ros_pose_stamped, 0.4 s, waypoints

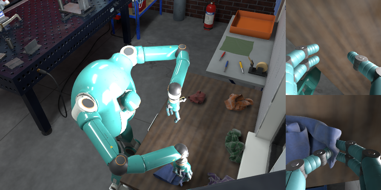R 536 -193 829, 13 0 -99, 99 0 13, 0, tips 0 -8 142, 12 9 145, -12 9 145. L 367 106 925, 0 0 -100, 76 -65 0, 49, tips 0 34 145, 12 -33 147, -12 -33 147. Base. Camera 658 -836 2078, -33 63 -70, 91 42 -4
right_pose: {position: {x: 0.5365, y: -0.1925, z: 0.8285}, orientation: {x: 0.706, y: 0.705, z: 0.046, w: 0.049}}
right_gripper: {position: 0.0000}
right_thumb: {thumb_x: 0.0000, thumb_y: -0.0079, thumb_z: 0.1424}
right_index: {index_x: 0.0115, index_y: 0.0085, index_z: 0.1448}
right_middle: {middle_x: -0.0115, middle_y: 0.0088, middle_z: 0.1449}
left_pose: {position: {x: 0.3667, y: 0.1061, z: 0.9254}, orientation: {x: -0.907, y: -0.420, z: -0.001, w: 0.001}}
left_gripper: {position: 0.0494}
left_thumb: {thumb_x: 0.0000, thumb_y: 0.0336, thumb_z: 0.1453}
left_index: {index_x: 0.0115, index_y: -0.0330, index_z: 0.1468}
left_middle: {middle_x: -0.0115, middle_y: -0.0329, middle_z: 0.1466}
base: {forward: 0.0000, left: 0.0000, turn_left: 0.000}

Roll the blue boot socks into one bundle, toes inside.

right_pose: {position: {x: 0.5237, y: -0.1912, z: 0.8458}, orientation: {x: 0.703, y: 0.703, z: 0.076, w: 0.076}}
right_thumb: {thumb_x: 0.0000, thumb_y: 0.0087, thumb_z: 0.1334}
right_index: {index_x: 0.0115, index_y: -0.0053, index_z: 0.1384}
right_middle: {middle_x: -0.0115, middle_y: -0.0055, middle_z: 0.1386}
left_pose: {position: {x: 0.3668, y: 0.1058, z: 0.9252}, orientation: {x: -0.907, y: -0.420, z: -0.001, w: 0.001}}
left_gripper: {position: 0.0500}
left_thumb: {thumb_x: 0.0000, thumb_y: 0.0338, thumb_z: 0.1454}
left_index: {index_x: 0.0115, index_y: -0.0325, index_z: 0.1468}
left_middle: {middle_x: -0.0115, middle_y: -0.0334, middle_z: 0.1467}
base: {forward: 0.0000, left: 0.0001, turn_left: 0.000}
